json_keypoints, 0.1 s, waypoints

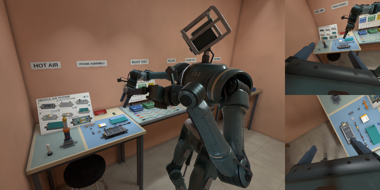R 476 -206 310, 43 2 -90, 6 -100 1, 110. L 422 175 468, 44 -86 -25, -85 -31 -43, 110. Base. Camera 559 695 637, -23 -93 -29, -97 23 0
{"right": {"points": [424.5, -208.3, 417.9, 472.6, -141.0, 309.3, 480.4, -270.8, 310.2]}, "left": {"points": [369.5, 278.2, 498.5, 366.8, 154.7, 440.5, 477.5, 194.8, 495.7]}, "base": [0.0, 0.0, 0.000]}

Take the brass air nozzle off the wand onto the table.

{"right": {"points": [424.7, -208.2, 418.1, 472.7, -140.9, 309.5, 480.6, -270.7, 310.4]}, "left": {"points": [369.5, 277.8, 498.3, 366.9, 154.3, 440.2, 477.5, 194.3, 495.5]}, "base": [125.6, 11.2, -0.040]}
